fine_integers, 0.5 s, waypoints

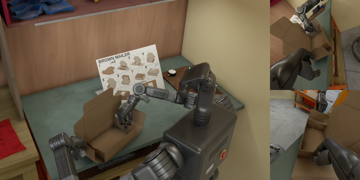R 462 -89 894, -23 12 -97, 28 96 6, 0, tips 15 38 124, 17 50 125, 6 45 63, -10 43 55, -22 42 50. L 459 241 942, 10 -4 -99, -24 97 -7, 19, tips 15 -23 124, 16 -70 126, 6 -43 74, -10 -40 66, -21 -39 60. Base. Camera -401 859 2097, 52 -61 -59, -75 -67 3
46173,-8869,89400,-3967,-28675,-1325,0,1531,3826,12435,1681,4984,12516,629,4480,6300,-994,4301,5523,-2187,4171,5028,45883,24132,94190,-3703,30212,-833,1853,1494,-2326,12421,1556,-7027,12550,605,-4331,7384,-991,-4025,6598,-2105,-3927,5953,0,0,0

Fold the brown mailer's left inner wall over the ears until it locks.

46092,-9067,88440,-4066,-28548,-1217,22,2238,6198,11488,2133,2981,11620,630,4483,6292,-996,4332,5554,-2131,4128,5076,46226,17739,94690,-3446,29724,-4042,1842,1475,-2285,12418,1555,-7014,12512,569,-4383,7389,-995,-4044,6580,-2108,-3906,5807,-5,3,0
